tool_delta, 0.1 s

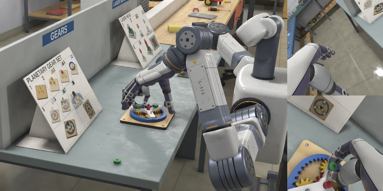R 19 775 1849, 0 100 -1, -94 0 35, 17, tips 15 30 124, 24 62 126, 6 62 126, -10 40 64, -21 39 58. L 40 489 1157, 0 100 0, 96 0 -27, 96, tips 15 12 123, 21 -106 124, 4 -106 125, -13 -107 122, -28 -104 102. Camera 828, 2 37 93, 100 -5 0

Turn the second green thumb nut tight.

R500501500500499558484t502518495i498490497m499491496r500500497l501500497 L500500500
